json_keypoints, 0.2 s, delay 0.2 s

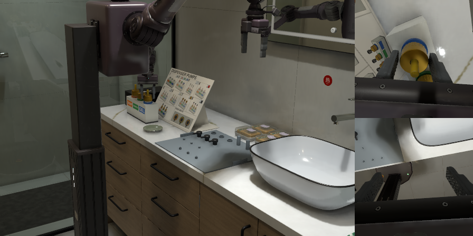R 460 -317 499, 0 0 -100, 0 -100 0, 110. L 379 534 142, 0 0 -100, -93 37 0, 52. Base. Camera -519 -1685 746, 42 86 -29, 90 -44 0
{"right": {"points": [460.0, -316.9, 619.0, 459.7, -252.0, 498.9, 459.7, -382.0, 499.0]}, "left": {"points": [379.3, 533.9, 262.3, 346.2, 546.9, 142.2, 412.7, 520.2, 142.3]}, "base": [0.0, 0.0, 0.000]}

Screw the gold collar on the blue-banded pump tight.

{"right": {"points": [460.3, -316.9, 619.0, 460.1, -252.0, 498.9, 460.0, -382.0, 499.0]}, "left": {"points": [379.4, 533.9, 262.3, 350.5, 545.3, 142.2, 408.6, 521.7, 142.4]}}
